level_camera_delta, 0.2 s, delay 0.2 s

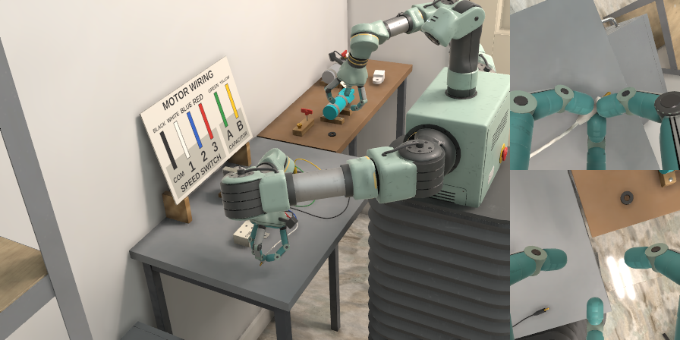R 202 886 1833, -23 94 25, 96 17 24, 60, tips 0 -37 139, 33 19 140, -33 19 139. L -70 1030 1258, -21 87 -45, -35 -50 -79, 6, tips 0 11 131, 10 -4 133, -11 -5 132. Base. Camera 1076, -5 52 85, 100 9 0

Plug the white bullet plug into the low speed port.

R500500500500500500499t500500500i500500500m500500500 L500496500500500500494t500500500i494501497m506502497 B500500500
